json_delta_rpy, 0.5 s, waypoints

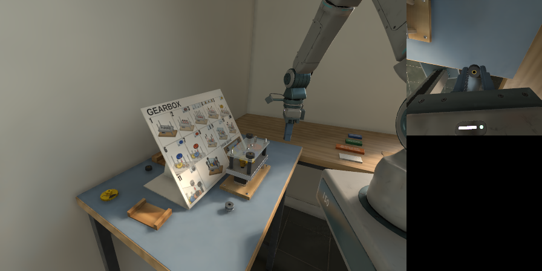R 196 -444 942, 0 0 -100, -5 -100 0, 24. Base. Camera 345 320 1231, 24 -90 -37, -97 -25 -1

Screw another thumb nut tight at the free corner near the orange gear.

{"arm": {"position": {"x": 40.1, "y": 64.1, "z": 41.3}, "rotation": {"roll": 0.4, "pitch": -0.3, "yaw": 52.6}, "grip": 0.00}}
